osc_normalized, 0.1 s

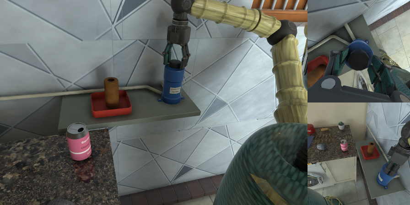R 598 -179 1119, 0 -1 -100, -96 -27 0, 66. Base. Camera 72 490 1444, 58 -61 -54, -70 -71 6

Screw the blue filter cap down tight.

[0.000, 0.000, 0.000, 0.002, 0.004, 0.332, -0.18, 0.000, 0.000, 0.000]
